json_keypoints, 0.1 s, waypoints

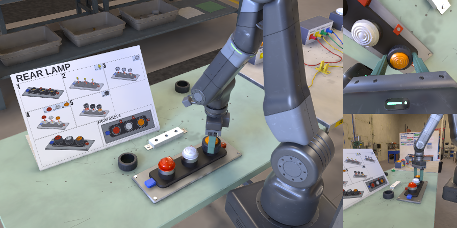R 348 83 919, 0 0 -100, 86 -51 0, 59. Base. Camera -429 561 1700, 74 -32 -60, -38 -92 2
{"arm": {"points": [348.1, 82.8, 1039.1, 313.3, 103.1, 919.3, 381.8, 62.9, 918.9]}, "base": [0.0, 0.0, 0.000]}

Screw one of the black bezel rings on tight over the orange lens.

{"arm": {"points": [348.2, 83.4, 1038.5, 342.2, 118.7, 918.3, 354.0, 47.0, 918.7]}, "base": [0.1, 0.3, 0.000]}
